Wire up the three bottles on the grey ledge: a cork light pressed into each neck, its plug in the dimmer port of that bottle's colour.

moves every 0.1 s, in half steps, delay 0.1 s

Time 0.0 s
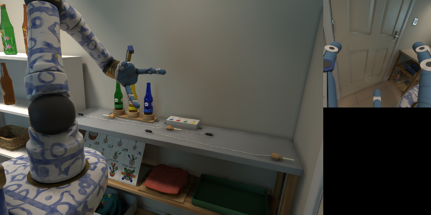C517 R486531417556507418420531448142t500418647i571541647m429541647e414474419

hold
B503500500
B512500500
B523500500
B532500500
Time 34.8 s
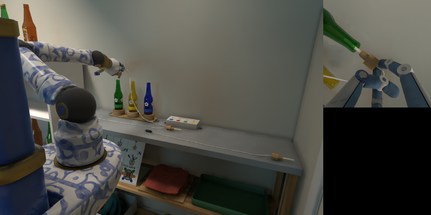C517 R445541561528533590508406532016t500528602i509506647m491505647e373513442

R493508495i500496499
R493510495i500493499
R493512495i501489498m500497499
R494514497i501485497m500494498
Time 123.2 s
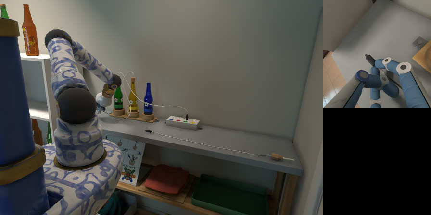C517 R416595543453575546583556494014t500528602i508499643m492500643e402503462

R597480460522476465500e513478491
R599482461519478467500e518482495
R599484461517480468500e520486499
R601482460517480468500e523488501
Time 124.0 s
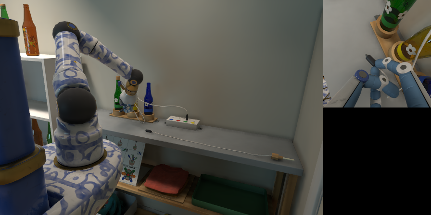C517 R457588526472578556594511532014t500528602i508499643m492500643e411496461

R602486466514480470500e543502518
R601488469513482468500e546506519
R602488471513482468500e549508519
R602486471513482468500e553510519
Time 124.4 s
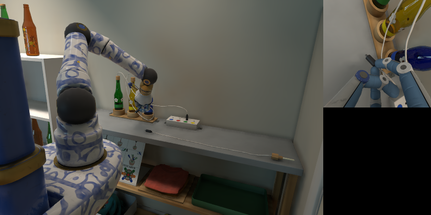C517 R479585519481577561589487545014t500528602i508499643m492500643e420497465

R603488473513482468500e556512520
R605490476511482465500e558516519
R604490479510482463500e559520518
R603490481512480462500e559522517
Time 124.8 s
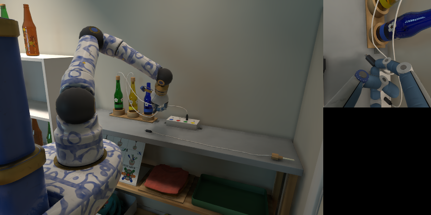C517 R501583514491575565575463554014t500528602i508499643m492500643e432499469

R604492483510480459500e560526516
R604494488511480456500e557526513
R602496491509480452500e555532514
R598500498507482453500e550536514
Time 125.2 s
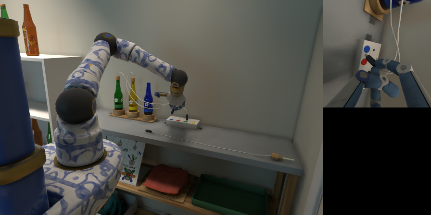C517 R524581510502571570552439560014t500528602i508499643m492500643e445504472

R597502503505486454500e548540513
R585508507504490464500
R567512512501494477500
R544514511502498490500
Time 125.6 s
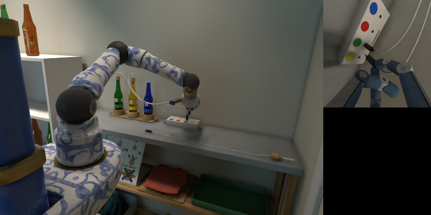C517 R543582511515567573526427563014t500528602i508499643m492500643e456512475

R524516507
R511510503
hold
hold
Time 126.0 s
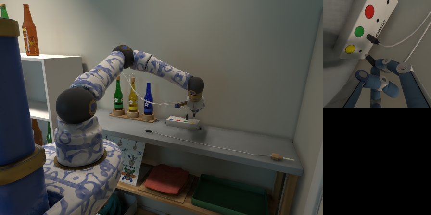C517 R548585512516566573524426562014t500528602i508499643m492500643e461516475

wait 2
R500502500
R499506498
R499510498
R499510498
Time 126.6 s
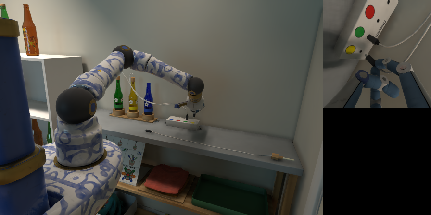C517 R548585512516566573524426562014t500528602i508499643m492500643e461516475

R499510498
R500510496
R501510497
R503508501
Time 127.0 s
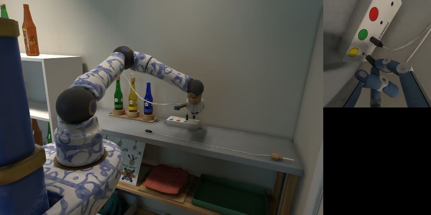C517 R548588512516566573524425562014t500528602i508499643m492500643e461517476

R504506503
R504504503
R503504501
R500506500
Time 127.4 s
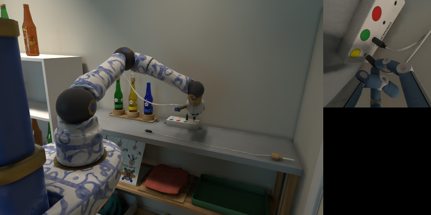C517 R549589512516566573524425562014t500528602i508499643m492500643e462518476

R499506498
R498508496
R498510496
R498512496e498512505
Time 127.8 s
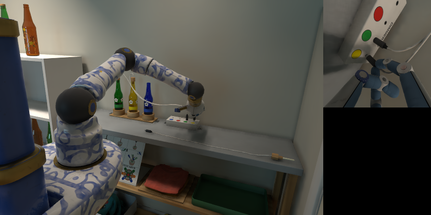C517 R549590512516566573524425562014t500528602i508500643m492501643e463519476

R499514498
R499516498
R499516498
R499518498
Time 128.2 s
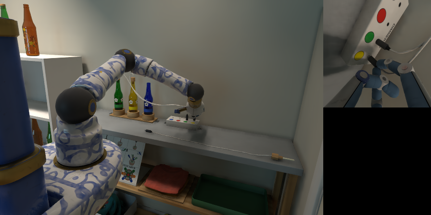C517 R548591511516566574524425562015t500528602i509503644m492504644e463520476

R499520498
R499522498
R499524498497500499500i485493491m514491491
R500526500m514492491
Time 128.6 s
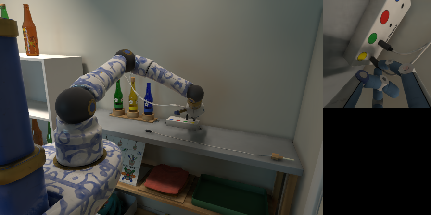C517 R548592510516565574523425561017t500528602i509506644m492507644e463521476

R500526500i485492491
R499526498
hold
R503500505498500501500
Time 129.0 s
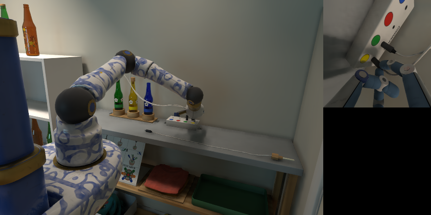C517 R548594510517565574523424561020t500528602i509509645m492510644e463521477

hold
hold
Ri485494492m513493492
hold
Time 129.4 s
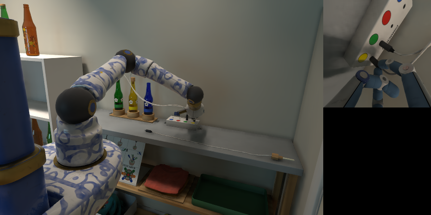C517 R548593510517565574523424561017t500528602i509505644m492506644e463521476

hold
R501508502496500502500i513507498m488507498
Ri512507498
Ri512506498m488507498
Ri513507500m486507500
Ri505503503m494502503
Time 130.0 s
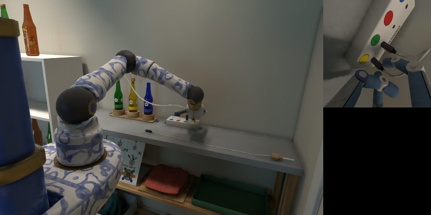C517 R548594511516566573523425562031t500528602i519511642m483512641e463521476

Ri501501504m498500504
Ri497498504m502498504
Rm503498502
Rm502498501
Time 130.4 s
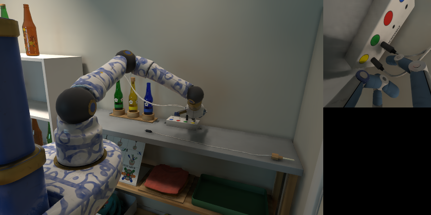C517 R548594511516566573523425562039t500528602i524514646m477514645e463521477

hold
hold
R501494488499500498500
R503486476497500495500
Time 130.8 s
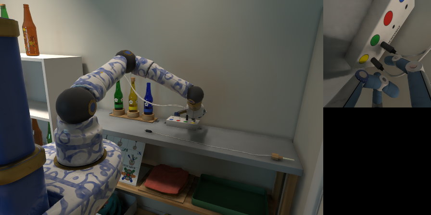C517 R548594510516566573523425562036t500528602i522512647m479513646e463521477

R510484463490496481500
R517486455481494465500
R523488449474492455500e465518516
R528490451468490453500e463528520
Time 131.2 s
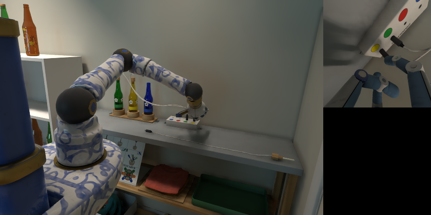C517 R551591502526569567508429570036t500528602i522512647m479513646e460520477

R535494450464486453500e469534519
R540496447460486455500e479538516
R544496443458486459500e490546515
R548496441455486463500
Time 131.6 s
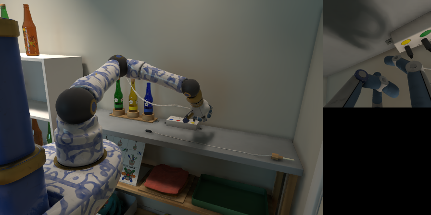C517 R559590490544574552480452585036t500528602i522512647m479513646e455526480

R552498436454484465500
R555498433451484467500
R557498433450484470500
R559498432447484473500
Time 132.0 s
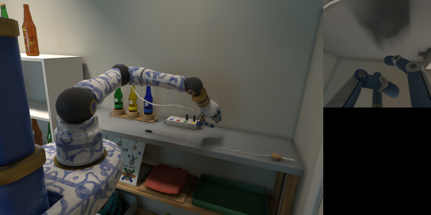C517 R571589476557576532462490592036t500528602i522512647m479513646e456536482

R561498431447484476500e529558496
R557498433447484481500e533556494
R557498436444486484500e537552489
R557498441443486487500e534552487
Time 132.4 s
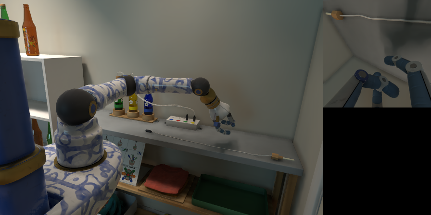C517 R583589461566575509452532582036t500528602i522512647m479513646e463547481

R552502445443486491500e536556483
R549500447443486494500
R548504450443488499500
R545504453443490503500
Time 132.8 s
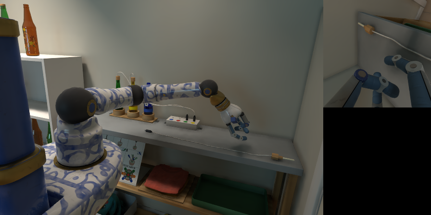C517 R595589448569571485447564555036t500528602i522512647m479513646e471558478

R545508453453492505500
R545510456464494505500e543526470
R536510465480498504500
R523514479
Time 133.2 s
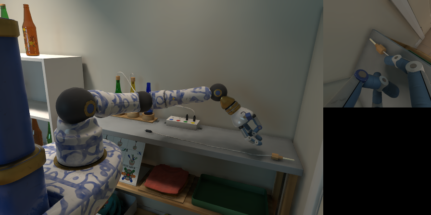C517 R604590438567566467441575530036t500528602i522512647m479513646e481563472

R510506490
R505502497
hold
hold
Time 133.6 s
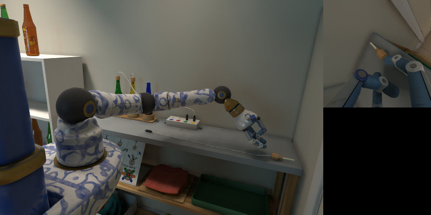C517 R606592436567566466441575529036t500528602i522512647m479513646e484564470

Ri503502500m497502500
hold
hold
hold
hold
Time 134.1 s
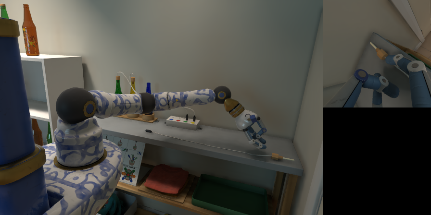C517 R606592436567566466441575530040t500528602i524514647m476514646e484564470

hold
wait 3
R506506494
R515514490
R526524484
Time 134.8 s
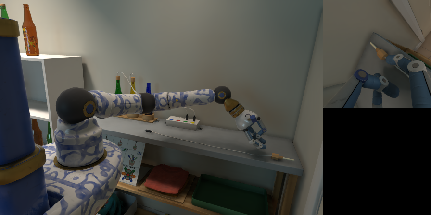C517 R607592436567566466441575530040t500528602i525514647m476514646e484564469

R533532480499500498500
R533534478
R526534481
R517526489
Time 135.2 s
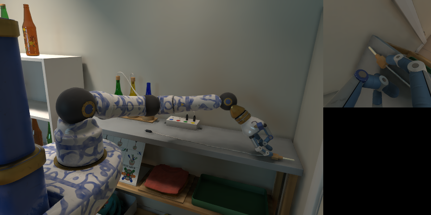C517 R614599431567565466442576529040t500528602i525514647m476514646e491567464

R511520494
hold
R502502499
hold
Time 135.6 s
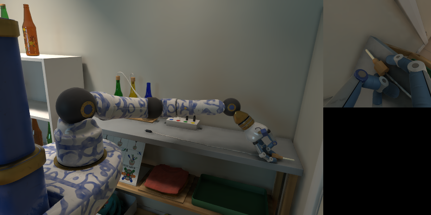C517 R616602430568565466442576529040t500528602i525514647m476514646e492568463

hold
Ri491495500m509494500
Ri480489494m519489495
Ri475486486m524486486
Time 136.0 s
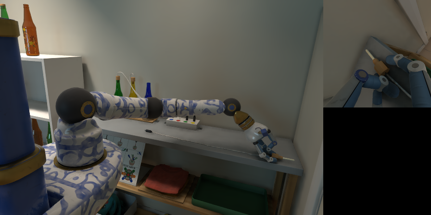C517 R616602430568565466442576529039t500528602i523513647m477514646e492568463

Ri475486484m524486484
Ri474491483m525490484
Ri471497483
Ri470501483m525496487
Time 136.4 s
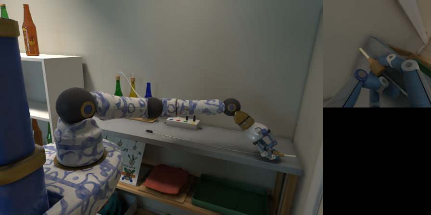C517 R616602430568565466442576529026t500528602i517501643m483501643e492568463

hold
Ri472499484
hold
hold
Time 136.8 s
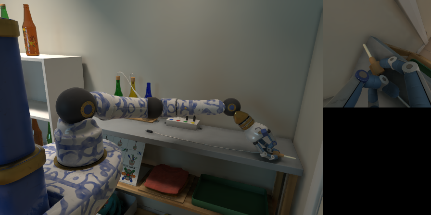C517 R616602430568565466442576529026t500528602i513507643m480497643e492568463

hold
Ri494497495m505505497
Ri517498497m489509499
Ri522489497m489510500
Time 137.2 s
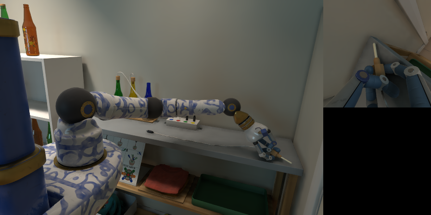C517 R616602430568565466442576529025t500528602i506518642m494487633e492568463

Ri522488496m490511499
Ri516498501m483515505
Ri502505505m488514510
Ri494507506m498510508
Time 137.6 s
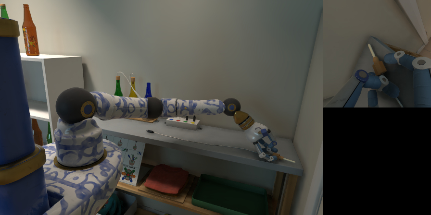C517 R616602430568565466442576529038t500528602i530507639m478501635e492568463

Ri493505505m503506506
Ri495502503m504504504
hold
hold
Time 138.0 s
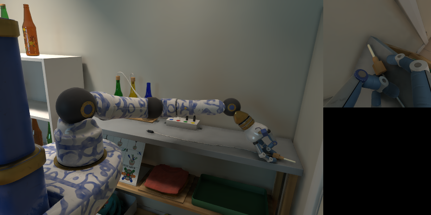C517 R616602430568565466442576529042t500528602i526515645m474512645e492568463

hold
Rm501500500
hold
hold
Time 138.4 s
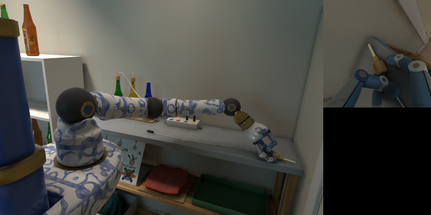C517 R616602430568565466442576529041t500528602i525515646m475514646e492568463

R500500500500504500500
R500500500500508500500
R501498502499516498500
R502496504498524496500e515492490
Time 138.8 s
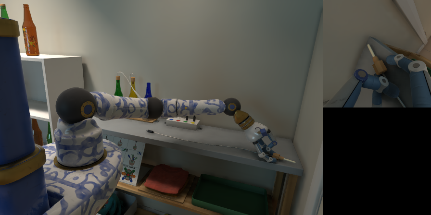C517 R616602430566565463443576532041t500528602i525515646m475514646e492568462

R504496503496528497500
R504496503496528497500
R503502501498522496500
R500506500499514498500
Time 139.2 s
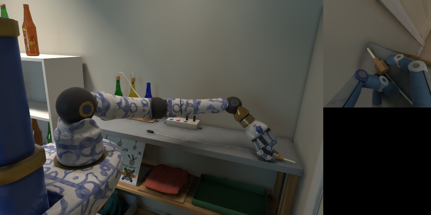C517 R616601430559563449452578540041t500528602i525515646m475514646e496567459

R500506500
R500504500500502500500
hold
Ri500500501
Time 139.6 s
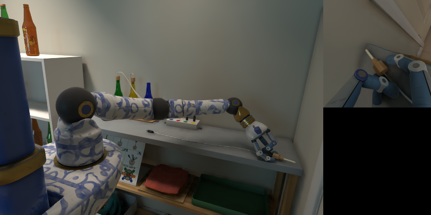C517 R616602430557562447455578542041t500528602i525514646m475514646e498567457

Ri499500501
hold
Ri499501501
R502498499
R502496499i500502500
Ri501503499
Ri501501499
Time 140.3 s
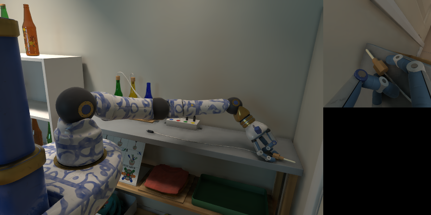C517 R616602430558562447454578542040t500528602i524514647m475514646e498567457

Ri501499499
hold
Ri487492501m513493501
Ri477487490m523487490
Ri475486486m525486486
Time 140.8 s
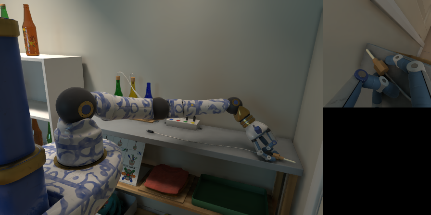C517 R616602430558562447454578542033t500528602i520512647m480511647e498567457

Ri475487484m525487484
Ri473492483m527494483
Ri471498483m530500483
Ri470500483m531502483
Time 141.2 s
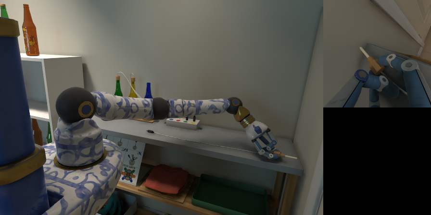C517 R616602430558562447454578542025t500528602i517501643m483500643e498567457

hold
hold
hold
hold
R496488505
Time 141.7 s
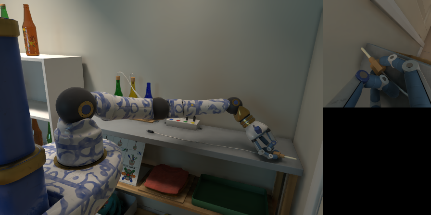C517 R616602430558562447454578542026t500528602i517504644m484503643e498567457

R488476511502500499500
R468462526512504493500
R451452540523508488500
R439448551535512484500e433480561
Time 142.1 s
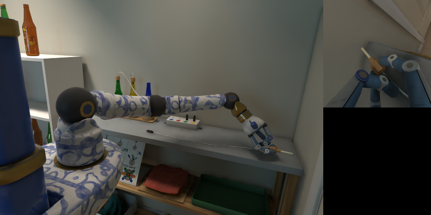C517 R612597434559563450458577547026t500528602i517504644m484503643e495565461

R433448553543516482500e429474558
R430450555545518483500e426470553
R425452560546518485500e428466547
R422454562545518487500e425464542
